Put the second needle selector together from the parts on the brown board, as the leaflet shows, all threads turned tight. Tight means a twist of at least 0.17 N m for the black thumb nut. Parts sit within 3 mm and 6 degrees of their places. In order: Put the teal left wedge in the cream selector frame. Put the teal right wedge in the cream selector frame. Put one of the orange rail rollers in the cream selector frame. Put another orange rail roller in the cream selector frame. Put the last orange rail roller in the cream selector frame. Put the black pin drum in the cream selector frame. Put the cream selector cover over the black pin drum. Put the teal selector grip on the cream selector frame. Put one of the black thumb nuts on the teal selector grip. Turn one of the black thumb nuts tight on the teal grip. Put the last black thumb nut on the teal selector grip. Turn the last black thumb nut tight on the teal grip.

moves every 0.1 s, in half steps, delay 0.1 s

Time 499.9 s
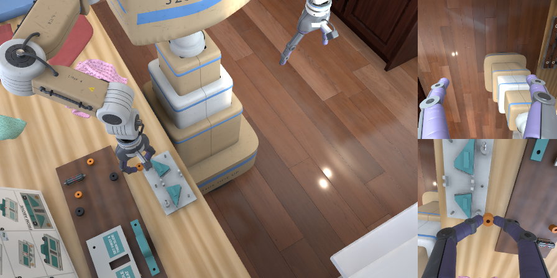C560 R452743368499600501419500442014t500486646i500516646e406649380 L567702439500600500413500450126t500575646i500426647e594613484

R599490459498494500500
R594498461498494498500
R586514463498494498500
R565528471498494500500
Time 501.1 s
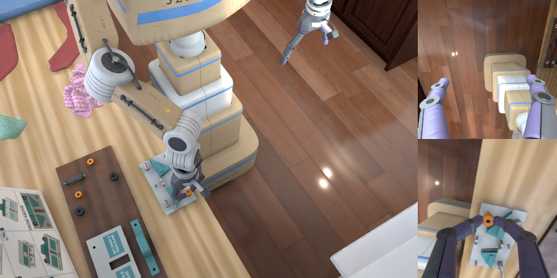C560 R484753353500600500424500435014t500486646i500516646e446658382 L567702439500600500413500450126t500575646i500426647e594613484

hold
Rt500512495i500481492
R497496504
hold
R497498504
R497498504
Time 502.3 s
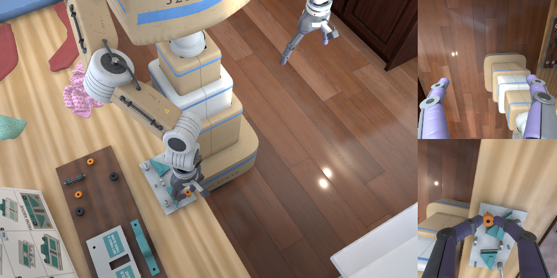C560 R484755353499600499424499435014t500486646i500516646e446659383 L567702439500600500413500450126t500575646i500426647e594613484

R497508504
R497510504
R497510504
R497508504
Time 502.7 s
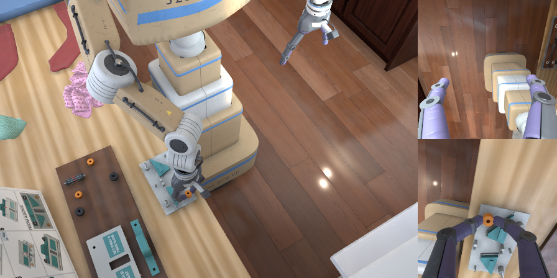C560 R484757354499600499424499435014t500486646i500516646e446660383 L567702439500600500413500450126t500575646i500426647e594613484

R498506502
R498504502
R497502504
hold
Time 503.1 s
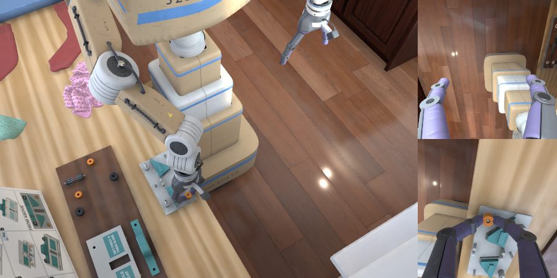C560 R484759353499600499424499435014t500486646i500516646e447662383 L567702439500600500413500450126t500575646i500426647e594613484

hold
Rt500509496i500485494
Rt500503499i500495498
Rt500499500i500501500
Rt500497500i500503500
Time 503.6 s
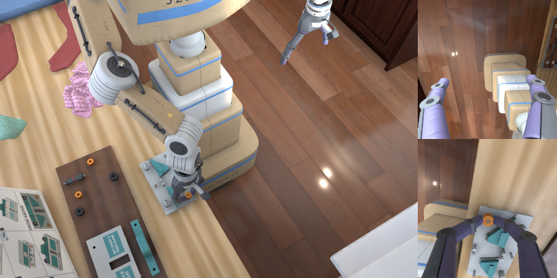C560 R484759354499600499424499435015t500485646i500517646e447662383 L567702439500600500413500450126t500575646i500426647e594613484

Rt500496500i500503500
hold
Rt500497500i500501500
hold
hold
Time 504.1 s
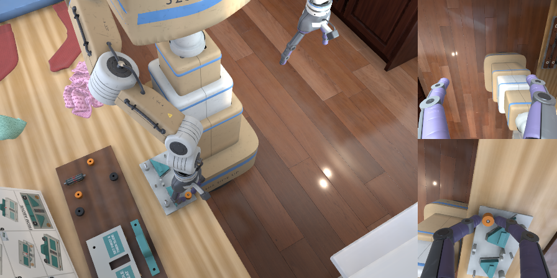C560 R484759354499600499424499435024t500480646i500520646e447662383 L567702439500600500413500450126t500575646i500426647e594613484

hold
R499486504t500497500i500503500
R497476504
R494460503500504500500
R487446506500508500500
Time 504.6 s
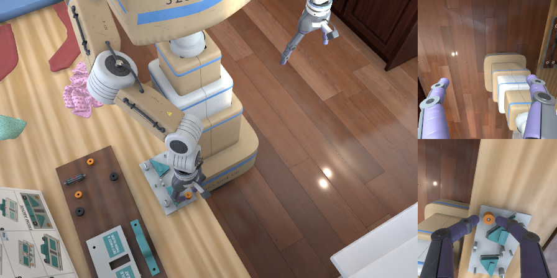C560 R484756354499600499424499435028t500477646i500522646e445658382 L567702439500600500413500450126t500575646i500426647e594613484

R468440514500514500500
R442440522502520500500
R419456529502522498500
R402472535502524498500
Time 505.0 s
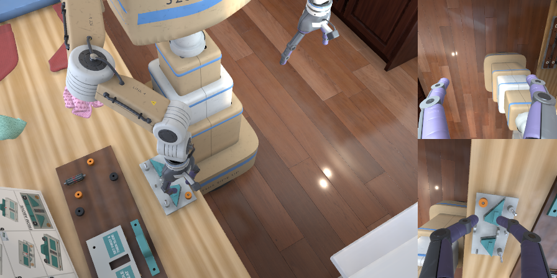C560 R475744357499600499417499445029t500477646i500523646e428651378 L567702439500600500413500450126t500575646i500426647e594613484

R396486538502524500500
R396492538502524500500
R397494540502524500500e403494515
R396496540504524501500
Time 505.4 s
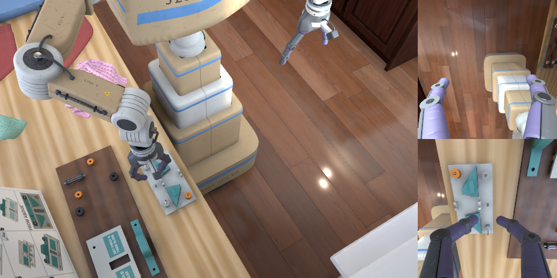C560 R453742364500600499408500461029t500477646i500523646e404650380 L567702439500600500413500450126t500575646i500426647e594613484

R398496538504524501500
R400496537502524502500
R400496537500522502500
R402496539502522500500
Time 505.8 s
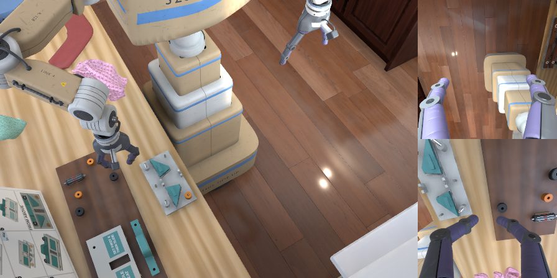C560 R431741372500600500402500478030t500477646i500523646e382650390 L567702439500600500413500450126t500575646i500426647e594613484

R406502537502522500500
R415512533500520502500
R434524525500518502500
R459530519502514502500
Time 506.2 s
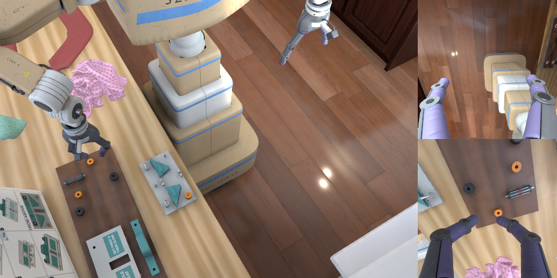C560 R411743379500600500400500494030t500477646i500523646e367653403 L567702439500600500413500450126t500575646i500426647e594613484

R479528509500508500500
R494520503500504500500
R499510504
hold
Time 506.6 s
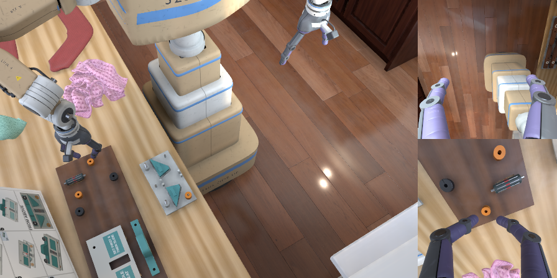C560 R407749381500600501400500499030t500477646i500523646e367654404 L567702439500600500413500450126t500575646i500426647e594614484

hold
hold
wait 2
R504496501
hold
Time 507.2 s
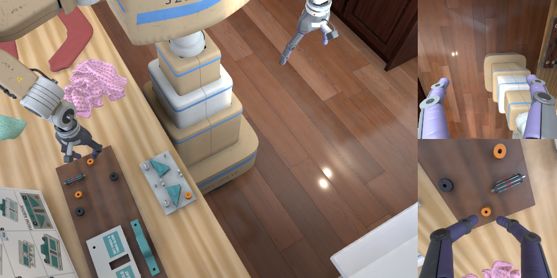C560 R407749381500600500400500499030t500477646i500523646e367654403 L567702439500600500413500450126t500575646i500426647e594613484

hold
hold
R502504502
R502514502
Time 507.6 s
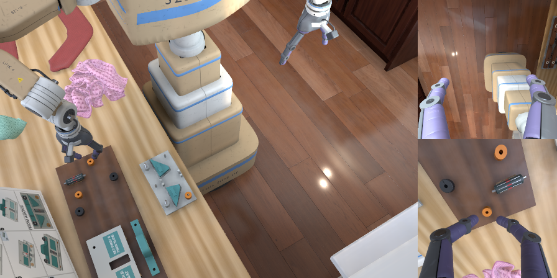C560 R407749381500600500400500499030t500477646i500523646e367654403 L567702439500600500413500450126t500575646i500426647e594613484

R502520502
R502522502
R499522504
R499520504
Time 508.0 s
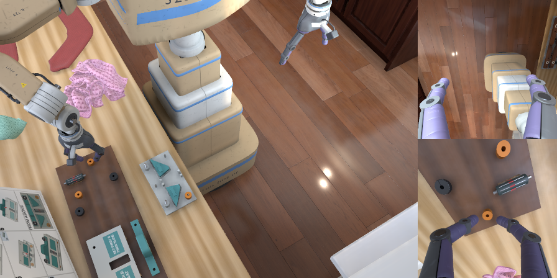C560 R408754381500600501400500499030t500477646i500523646e368655402 L567702439500600500413500450126t500575646i500426647e594613484

R500514502
R502510502
hold
hold
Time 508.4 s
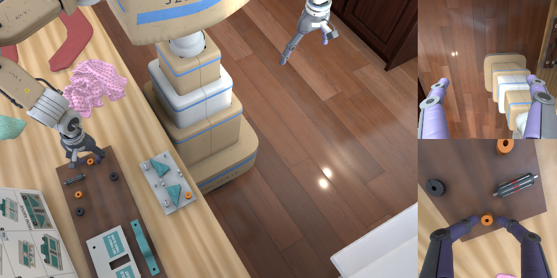C560 R408758381500600501400500499030t500477646i500523646e369656401 L567702439500600500413500450126t500575646i500426647e594613484

hold
Rt500505500i500496500
hold
Ri500496500
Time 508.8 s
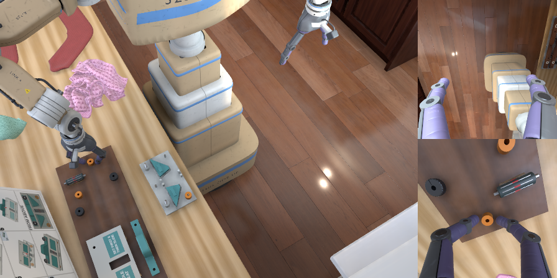C560 R408758381500600500400500499026t500479646i500521646e369656401 L567702439500600500413500450126t500575646i500426647e594613484

Rt500504500i500496500
Rt500504500i500496500
Rt500504500i500496500
Rt500502499i500497499
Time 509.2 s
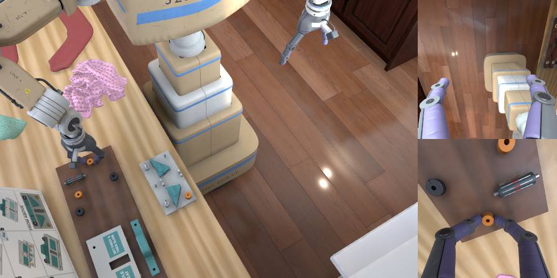C560 R408758381500600500400500499017t500484646i500518647e369656401 L567702439500600500413500450126t500575646i500426647e594613484

Rt500506497i500490496
R500498502t500511495i500483492
Rt500512495i500481492
R502492502
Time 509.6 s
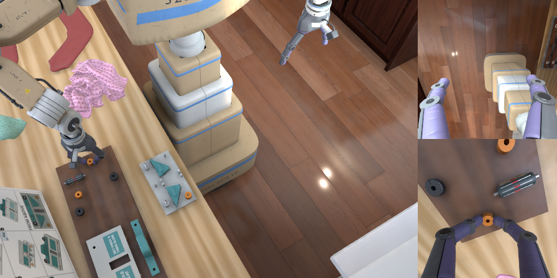C560 R407759381500600500400500499014t500485645i500516645e369656401 L567702439500600500413500450126t500575646i500426647e594613484

R502482502i500483493
R508470501500504500500t500512495
R521458497500512500500
R546460492500522500500
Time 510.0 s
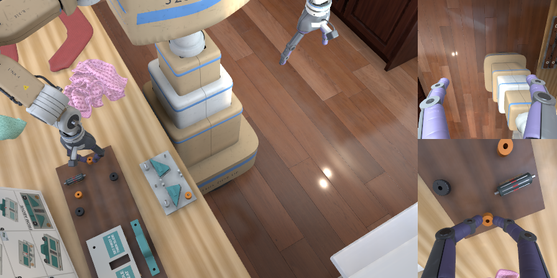C560 R409754381500600500400500502014t500485645i500515645e369655401 L567702439500600500413500450126t500575646i500426647e594613484

R575474486500528500500e556490447
R596486479500532502500
R605492472500536502500
R603492470500536500500
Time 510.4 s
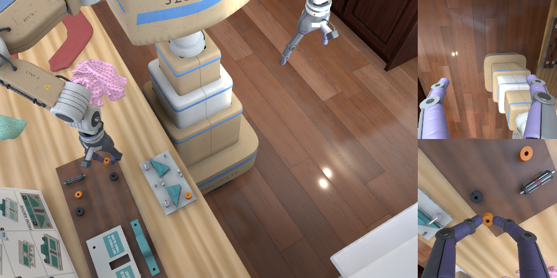C560 R426750376499600500403499523014t500485645i500515645e379654392 L567702439500600500413500450126t500575646i500426647e594614484

R604486462500536498500
R599486459500536500500
R593488456500534500500
R578496462498530500500
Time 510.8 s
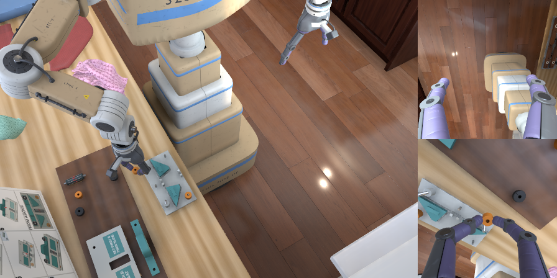C560 R448748367499600501413499549014t500485645i500515645e401654381 L567702439500600500413500450126t500575646i500426647e594613484

R558510472498524500500
R537520481498518500500
R515522492498510500500
R502516500498504498500
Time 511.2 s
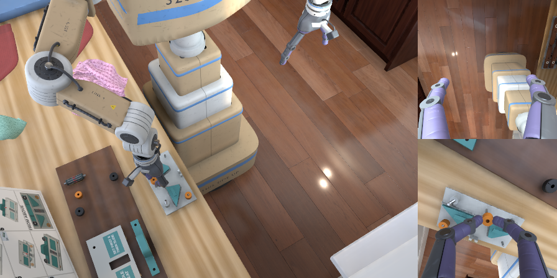C560 R459751361499600501422499563014t500485645i500515645e415656379 L567702439500600500413500450126t500575646i500426647e594613484

hold
hold
hold
hold
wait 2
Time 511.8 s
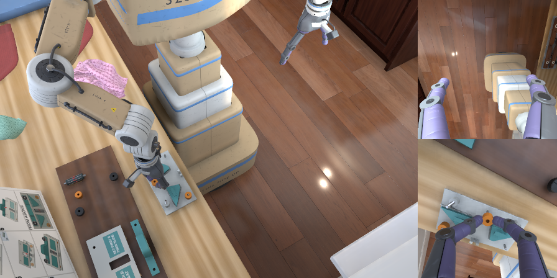C560 R459753361500600500423500564014t500485645i500515645e415658379 L567702439500600500413500450126t500575646i500426647e594613484

hold
R498504502498500500500
R498510502
R500512502
R500508502
R499508504
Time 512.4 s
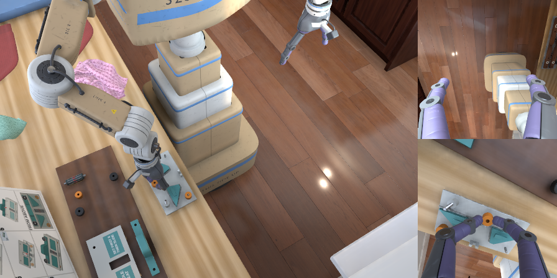C560 R459755361500600500423500563014t500485645i500515645e415659379 L567702439500600500413500450126t500575646i500426647e594613484

R499508504
R500508502
R500510502
R500508502
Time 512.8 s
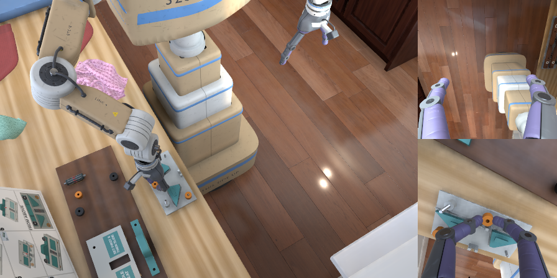C560 R459758361500600500423500564014t500485645i500515645e416660379 L567702439500600500413500450126t500575646i500426647e594613484

R500504502
hold
hold
hold
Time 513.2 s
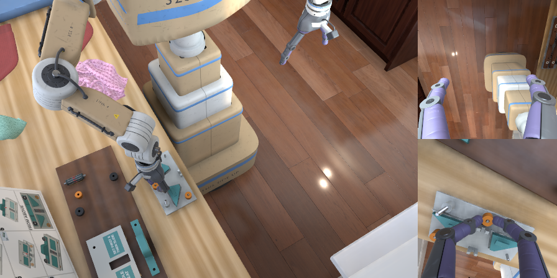C560 R459759361500600500423500564014t500485645i500515645e416661379 L567702439500600500413500450126t500575646i500426647e594613484

Rt500506498i500492497
Rt500501500i500499500
Rt500498500i500502500
Rt500497500i500502500
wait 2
Rt500499500
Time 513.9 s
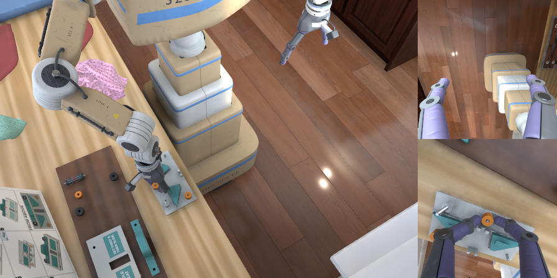C560 R459759361500600500423500564022t500480646i500519646e416661379 L567702439500600500413500450126t500575646i500426647e594613484

Rt500498500i500501500
Ri500502500
Ri500502501
hold
R500492502t500497501i500503501
R500484502
R497470504e503478496
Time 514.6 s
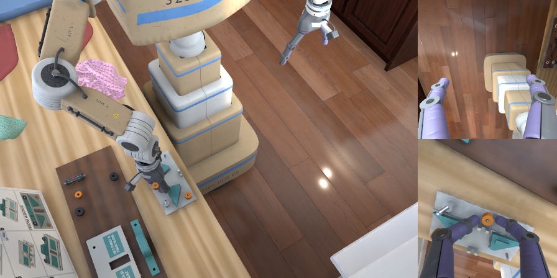C560 R459758361500600500423500563027t500478646i500521647e416661379 L567702439500600500413500450126t500575646i500426647e594613484

R495454503500496500500t500499500
R482442500500492500500i500501500
R458436496500488500500
R432446493502486502500
